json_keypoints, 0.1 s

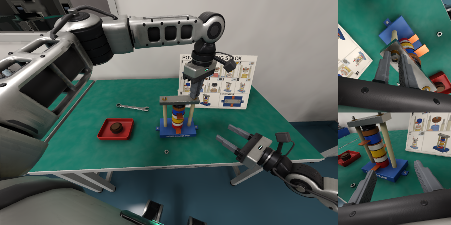R 411 -108 130, 57 81 -17, 82 -57 0, 68. L 490 35 224, 0 0 -100, -85 53 0, 16. Base. Head 17 46. Camera 117 24 490, 66 21 -72, 30 -95 0
{"right": {"points": [342.8, -204.4, 150.0, 374.5, -82.2, 129.8, 446.8, -132.9, 129.8]}, "left": {"points": [490.3, 35.1, 344.3, 474.9, 45.1, 224.3, 505.5, 25.8, 224.2]}, "base": [0.0, 0.0, 0.000], "head": [0.305, 0.801]}

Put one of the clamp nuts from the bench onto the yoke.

{"right": {"points": [342.8, -204.6, 150.2, 374.5, -82.4, 130.0, 446.9, -133.1, 130.0]}, "left": {"points": [489.9, 36.0, 341.2, 481.5, 41.7, 221.2, 498.2, 30.7, 221.2]}, "head": [0.303, 0.798]}
